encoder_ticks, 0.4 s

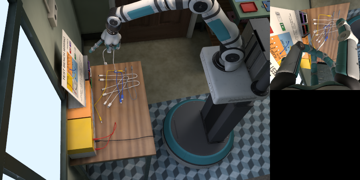R joints 15 31 88 1 49 -138, 679 -167 1192, 21 -5 -98, -52 84 -15, 0, tips 0 -7 133, 89 -29 145, 4 4 134, -6 2 134, -100 -32 140. Torso joints 849. Base. Camera 628 781 2360, -5 -49 -87, -99 11 0
2224,2397,3052,2059,2604,475,0,0,-7,133,89,-29,145,4,4,134,-6,2,134,-100,-32,140,849,0,0,2048

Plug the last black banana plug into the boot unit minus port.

2216,2391,3059,2061,2604,227,1,0,7,121,89,-29,145,-5,-7,123,5,-8,123,-100,-32,140,849,0,0,2048
